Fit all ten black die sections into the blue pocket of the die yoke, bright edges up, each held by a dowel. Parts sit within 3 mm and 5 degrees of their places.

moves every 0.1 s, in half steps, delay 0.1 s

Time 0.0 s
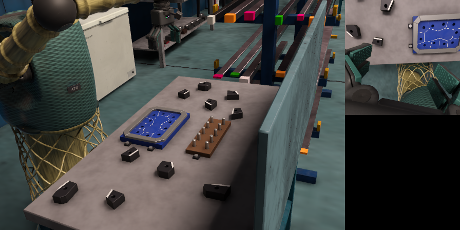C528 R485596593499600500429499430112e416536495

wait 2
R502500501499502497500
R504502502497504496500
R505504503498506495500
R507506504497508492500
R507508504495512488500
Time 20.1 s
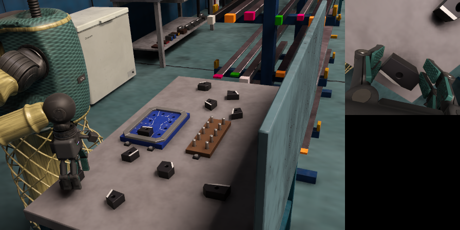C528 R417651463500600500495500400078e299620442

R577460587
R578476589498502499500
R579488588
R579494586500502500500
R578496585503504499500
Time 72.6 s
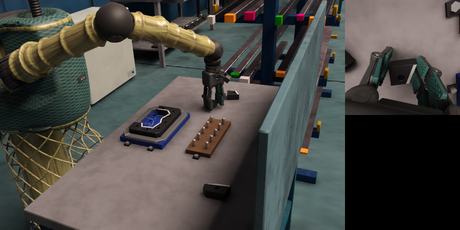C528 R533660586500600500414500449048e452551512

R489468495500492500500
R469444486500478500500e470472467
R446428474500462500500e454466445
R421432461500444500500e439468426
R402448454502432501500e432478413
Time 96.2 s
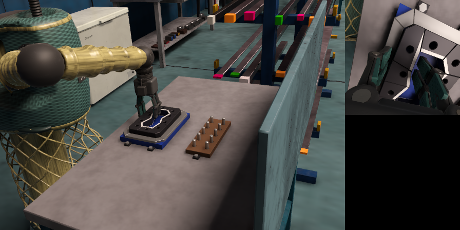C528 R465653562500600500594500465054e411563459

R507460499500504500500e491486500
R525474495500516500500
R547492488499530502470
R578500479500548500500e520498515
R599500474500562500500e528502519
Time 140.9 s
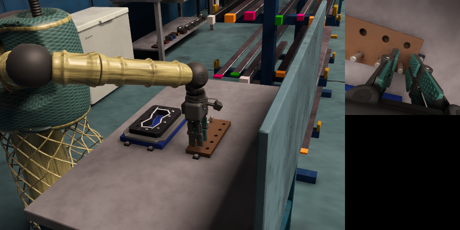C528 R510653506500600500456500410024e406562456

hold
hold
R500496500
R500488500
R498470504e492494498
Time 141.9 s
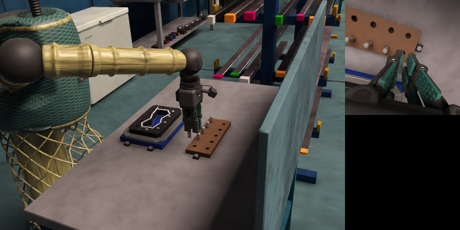C528 R505641509500600500456500410010e400557455

R399492556e449488481
R393500560e449492481
R393500560e455494483
R393500560e456494484
R402502555e465494489
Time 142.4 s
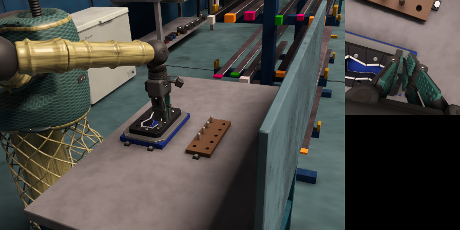C528 R478638524501600499456500410010e386554450

R415506546e473500491
R439510536
R467512521502500501500
R486510511
hold
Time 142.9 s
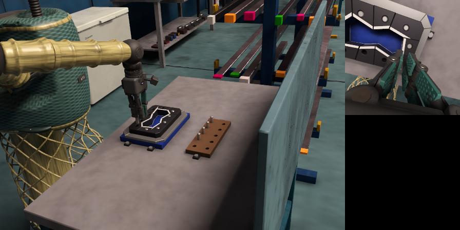C528 R458640535501600499456500410010e380553448

hold
hold
R499504502
R499508502
R500512500
R500516500
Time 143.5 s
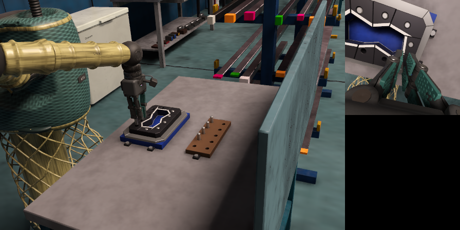C528 R457641535500600500456500410010e380554448

R499520502
R499524502
R499526502e508514497
R499532502e509518496
R498532499
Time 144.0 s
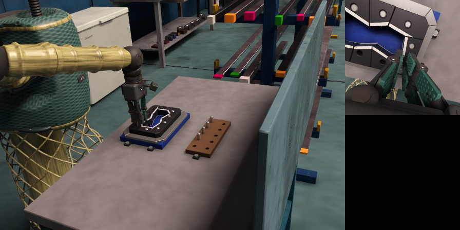C528 R457646535500600500456500410010e382555448

R498524499502500501510
R499512502500500500507
R502496501
R499476502499500497500
R499466502497500496500
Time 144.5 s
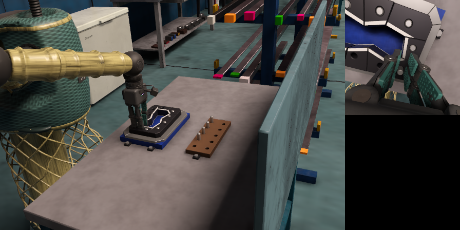C528 R457649535500600500456500410018e383557447

R500476500
R500492500
hold
R500500500500500500482
hold
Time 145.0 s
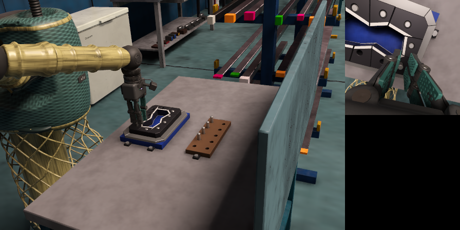C528 R457645535501600499456500410018e381554448

hold
hold
hold
R499508502
R499516502
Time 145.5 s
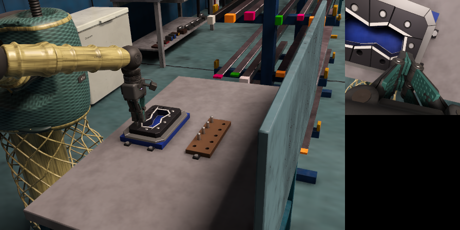C528 R457645535501600499456500410000e381554448

R500522500e505516496
R501524498
R499528497
R499532497
R500540496
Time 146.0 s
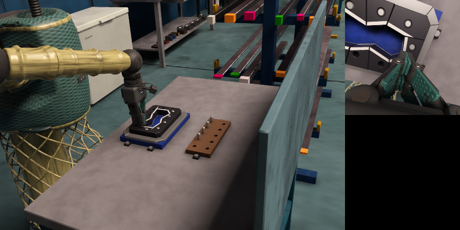C528 R457648535501600499457500410000e382556447

R499544493
R498544495
R498548495
R498550495
R498550495
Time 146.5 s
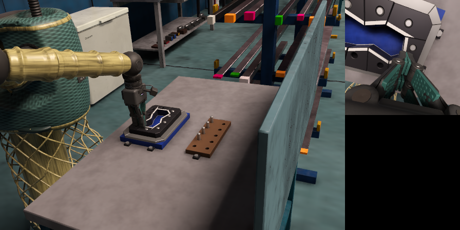C528 R457650535501600500456501410000e382557447

hold
hold
R498538495
R498526495
R498504495e496504495
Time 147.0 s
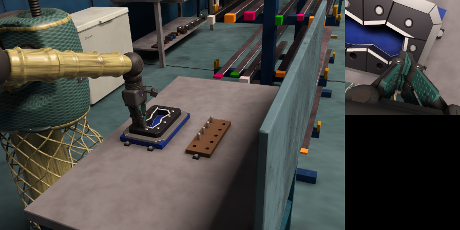C528 R457651535500600500456501410000e382557447

R501482494e491498495
R511474492
R528476494498500499524
R557488486500500500500
R584498476e539498516
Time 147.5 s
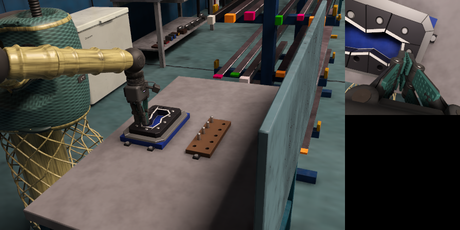C528 R461646533501600499456500410010e382556447

R602502467e551504519
R612502466500500500500e558504523
R616500467500500500500e564502528
R616500467e564506528
R614500466500500500500e563508530
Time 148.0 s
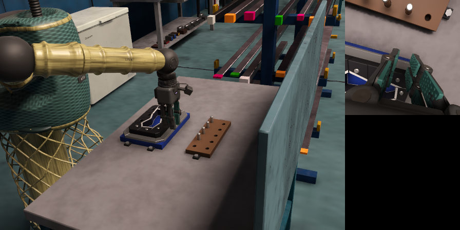C528 R491646524500600500456500410024e396556453

R607502467e560510531
R588508473e550514526
R564516481e539514520
R534526491e524516510
R513530496
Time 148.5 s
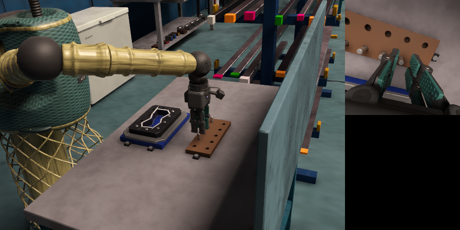C528 R514649516499600500456500410024e412559461

R502526501
R501514503
R501506503
hold
hold
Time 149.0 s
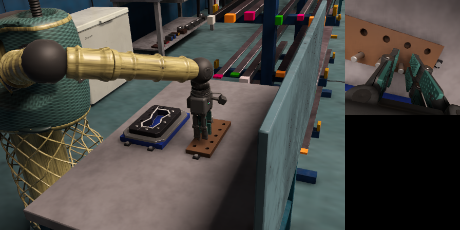C528 R515654516500600500456500410024e414562461

hold
R500500500500500500476
hold
hold
hold
R499494502
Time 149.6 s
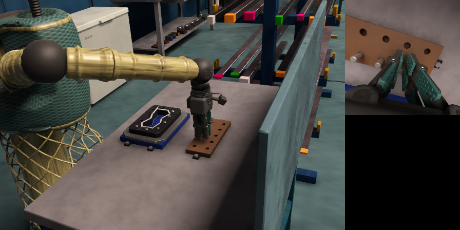C528 R515654516500600500456500410010e414562461

R499486502
R497468501
R496446503e487482498
R480438512e480478494
R456444525e471472492
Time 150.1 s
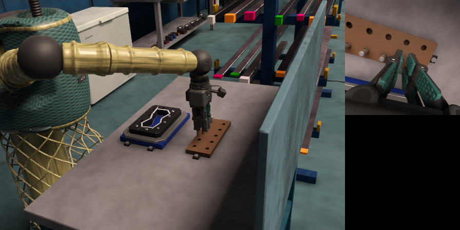C528 R514645516500600500456500410010e412559461

R432460537e460474486
R407480549e454480481
R395496556e454484481
R391500559e455488482
R388500560e457490483
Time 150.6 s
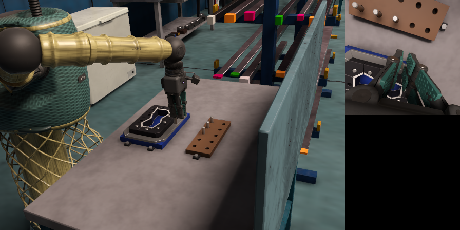C528 R492638529501600499456500410010e400552457

R388500560e463490485
R395502556e468492488
R409506550e477492493
R434508536e485496494
R462510521
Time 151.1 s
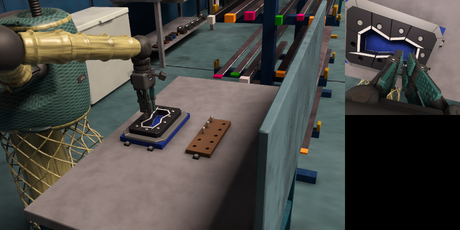C528 R464639543501600499456500410010e391549454

R484510510
hold
hold
hold
R501506503
R501510503
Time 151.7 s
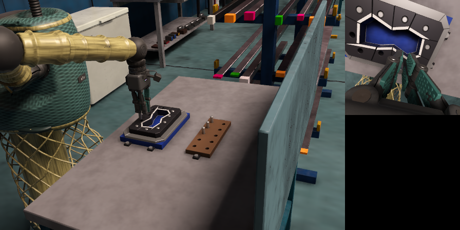C528 R461640545500600500456500410010e390549453

R502514501
R500516500
R500520500
R499524502
R499530502e512516499
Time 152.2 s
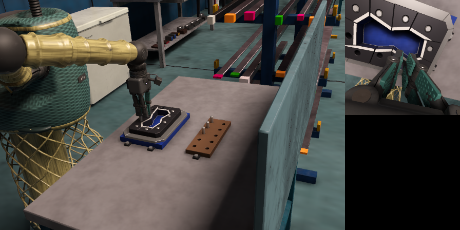C528 R461644545500600500456500410010e391550454

R499534502
R499530502
R499524502500500500510
R499512502500500500507
R500498500
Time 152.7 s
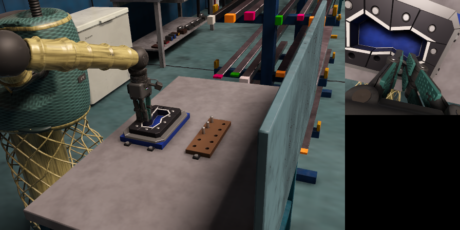C528 R461649545499600500456500410014e394553453

R498478499499500497500
R497464501498500495500
R498474504e489492499
Re498502499
hold
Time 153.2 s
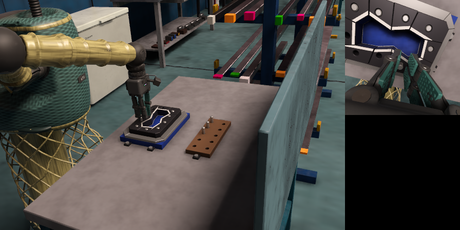C528 R460645545502600499456500410018e391550453

R500500500500500500482
hold
hold
hold
hold
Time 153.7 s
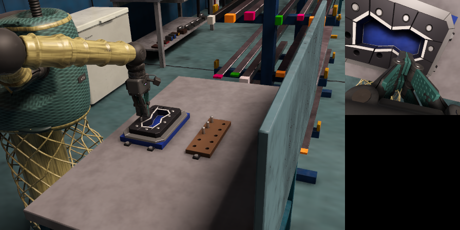C528 R460645545502600499456500410000e391551453

R500506500
R500516500
R500522500
R500524500
R501530498
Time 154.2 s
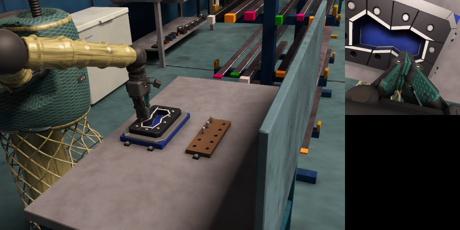C528 R460647545502600499456500410000e392551453

R501534498
R500540496e511522497
R500546496
R500544496
R500546496
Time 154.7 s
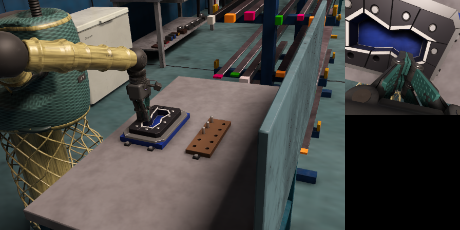C528 R460650545501600501457501410000e392553453

R500550496
R500548496
R500546496
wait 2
R500538496
R500526496
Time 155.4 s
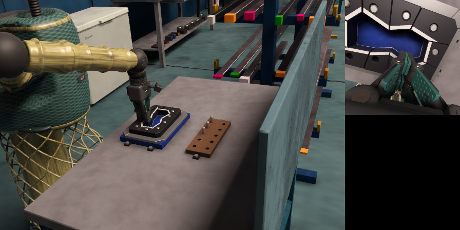C528 R460651545501600501457501410000e393554453

R500504496e500500500
R503482495e494492499
R513474493e496488503
R529476492498500499524e507490508
R559490485e523498512
